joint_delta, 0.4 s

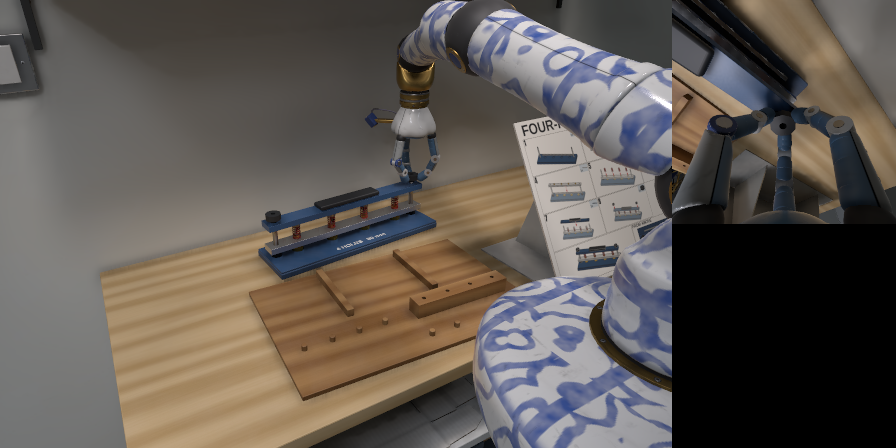R joints -1 70 -38 43 37 75 51, 688 -131 110, 0 0 -100, 25 -97 0, 22, tips 0 -20 146, 16 9 146, -16 10 146. Torso joints 570. Base. Camera -122 462 488, 80 -40 -44, -46 -89 -4

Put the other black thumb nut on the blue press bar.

R496501489503513502591503t500498500i502500501m499500500 B500500500
